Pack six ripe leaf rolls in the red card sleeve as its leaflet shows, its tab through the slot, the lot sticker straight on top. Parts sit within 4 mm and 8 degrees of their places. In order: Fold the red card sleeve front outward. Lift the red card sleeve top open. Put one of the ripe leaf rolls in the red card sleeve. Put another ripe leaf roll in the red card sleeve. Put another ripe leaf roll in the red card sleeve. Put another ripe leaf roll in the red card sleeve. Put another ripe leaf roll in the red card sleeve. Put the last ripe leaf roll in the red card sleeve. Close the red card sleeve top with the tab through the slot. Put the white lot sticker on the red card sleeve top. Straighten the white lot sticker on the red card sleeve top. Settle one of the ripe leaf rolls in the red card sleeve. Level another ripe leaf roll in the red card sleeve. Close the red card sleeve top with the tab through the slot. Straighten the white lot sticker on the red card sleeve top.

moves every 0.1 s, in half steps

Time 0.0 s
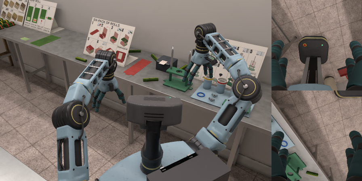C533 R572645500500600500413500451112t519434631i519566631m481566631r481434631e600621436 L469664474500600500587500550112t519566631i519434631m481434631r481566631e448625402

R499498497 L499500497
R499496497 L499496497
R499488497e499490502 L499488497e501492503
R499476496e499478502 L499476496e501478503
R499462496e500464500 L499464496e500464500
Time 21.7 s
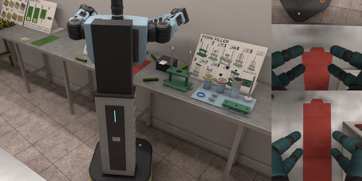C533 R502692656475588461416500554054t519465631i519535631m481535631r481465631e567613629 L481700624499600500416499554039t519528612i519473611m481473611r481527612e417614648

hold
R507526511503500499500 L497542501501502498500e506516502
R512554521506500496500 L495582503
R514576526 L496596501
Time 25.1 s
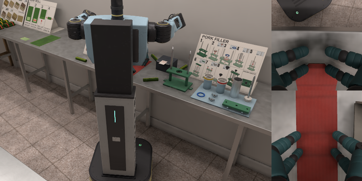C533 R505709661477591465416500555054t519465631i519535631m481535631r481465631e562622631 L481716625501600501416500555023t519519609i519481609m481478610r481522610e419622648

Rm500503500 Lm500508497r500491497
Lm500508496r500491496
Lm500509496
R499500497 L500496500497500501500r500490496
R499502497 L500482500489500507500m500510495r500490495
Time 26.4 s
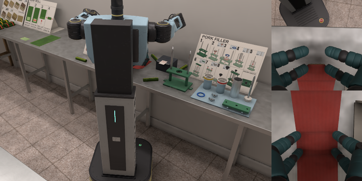C533 R505709662477591465416500555054t519465631i519535631m481536631r481465631e563622631 L483700628482594472416500554023t519519609i519481609m481478611r481521611e422620648

Rm500500501 L506480506489500507500m500513491r500488491
Rm500500501
Rm500500499 Lm500514491r500487491
Rm500500499 Lm500514490r500486490
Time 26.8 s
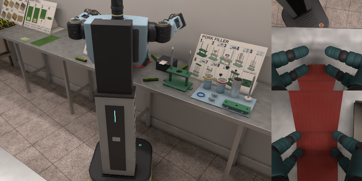C533 R505709662477591465416500555054t519465631i519535631m481536632r481464631e563622631 L483698629479592468416500554023t519519609i519481609m481478610r481522610e423620648

Lt500503501i500497500m500511491r500489491
L496510494506500496500t500509503i500491503m500506495r500494495
R499504496499500502500 L493526489514500490500t500508503i500492503m500505496r500495496e491494501
L489540484522500486500m500504498r500496498
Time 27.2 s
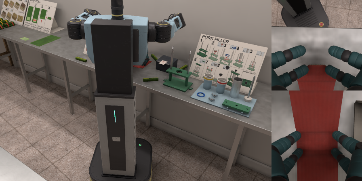C533 R505709662478591465416500554054t519465631i519535631m481536631r481465631e562622631 L483699628481594470416500554036t519526611i519474611m481478609r481522609e422620648

Rm500499501 L487544481525500483500m500503499r500497499
L490536486525500483500m500501500r500498500
Rr500499500 L493522489522500484500m500500501r500499500
L497510495522500486500m500499501r500500501
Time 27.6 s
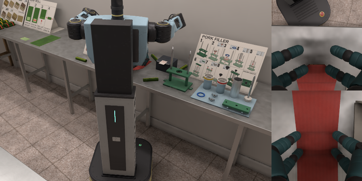C533 R505709662477591465416500554054t519465631i519535631m481536631r481465631e563622631 L482706626490598484416500554039t519528612i519472612m481478610r481522609e420619648

Rm500499500 L499504496522500486500m500498501r500502501
Rm500499500 L497502497530500481500m500496502r500504502
L495504496542500474500m500495502r500505502
Rm500498500 L495506496551500467500
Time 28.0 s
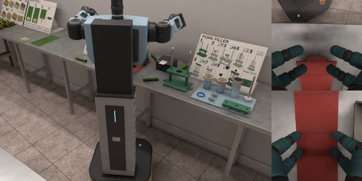C533 R505709662477591465416500555054t519465631i519535631m481536631r481464631e563622631 L482706626500600500416500554040t519528612i519472612m481475611r481525611e418616648

L499508497556500464500m500497501r500503501
L505512504558500460500
Rr500500501 L513516513560500461500
L520518523555500462500
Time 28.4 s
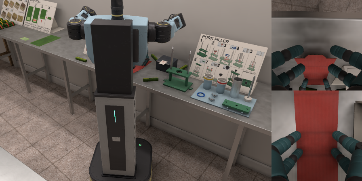C533 R505709662477591465416500555054t519465631i519535631m481536631r481464631e563622631 L482708628519593531416499554040t519528612i519472612m481472612r481528612e419618648

L525518532552500465500
L528516537539500473500
L528510541527500484500e518518498
L525490538515500492500
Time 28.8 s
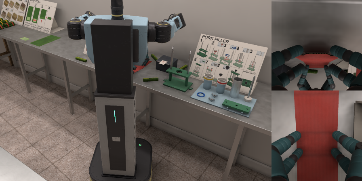C533 R505709662477591465416500554054t519465631i519535631m481536631r481464631e563622631 L487711634534579551416501554040t519528612i519472612m481472612r481528612e421625647

L521466532508500496500
L516446527
L516436527
L518434527
